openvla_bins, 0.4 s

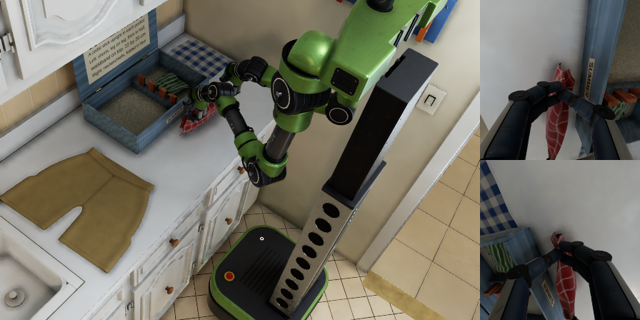R -55 -279 2070, -30 48 82, 65 74 -19, 0, tips 0 -5 142, 12 6 145, -12 6 145. L -187 -172 1959, -30 50 81, -72 -68 15, 0, tips 0 6 142, 12 -5 144, -12 -5 144. Base. Camera 1539, 15 -62 -77

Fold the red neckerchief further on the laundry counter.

138 146 133 128 128 128 0 128 128 128 128 128 128 128 128 128 138 147 133 128 128 128 0 128 128 128 128 128 128 128 128 128 128 128 128
